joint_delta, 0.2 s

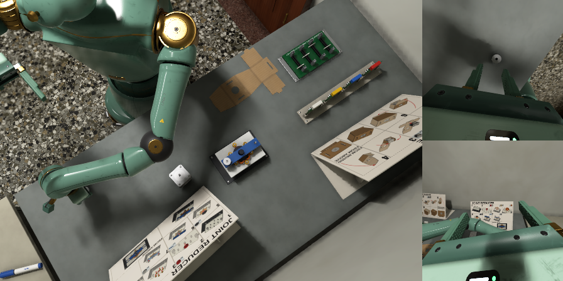R joints 111 44 -48 135 -131 70 20, 440 -32 519, 60 78 -15, 79 -57 22, 110. L joints 90 4 -83 70 -142 111 -11, 563 -13 69, 0 1 -100, -64 -77 0, 43. Torso joints 202. Base. Camera 588 420 1241, -22 -4 -98, -18 98 0

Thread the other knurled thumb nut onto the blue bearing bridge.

R498500500501499499500500 L480473500455493471551500 T501 B500500500
